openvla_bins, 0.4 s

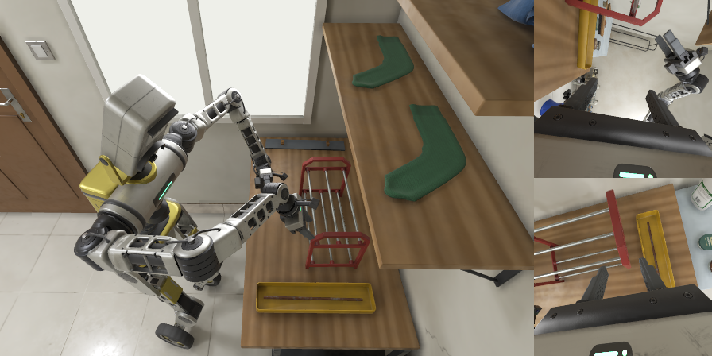R 137 160 1017, 54 56 63, 0 75 -66, 56. L 8 90 1213, 13 75 -65, 1 -65 -76, 86. Base. Camera 1163, 0 -65 -76

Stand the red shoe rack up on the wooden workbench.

done
